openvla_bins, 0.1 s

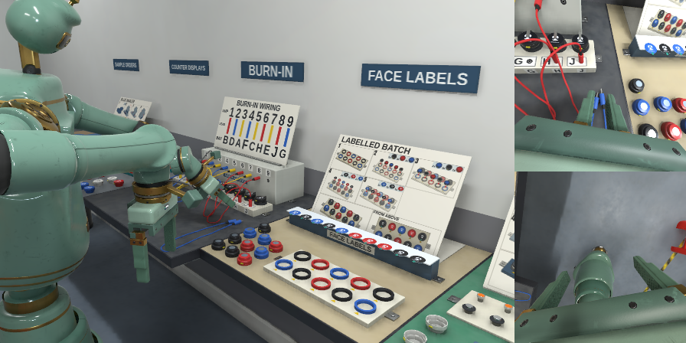R -186 164 781, 0 96 28, -20 27 -94, 110. L -88 95 1313, 63 61 48, 43 25 -87, 20. Base. Camera 528, -1 -96 -28

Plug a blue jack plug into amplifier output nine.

128 128 128 128 128 128 255 128 133 130 129 129 127 46 128 128 128
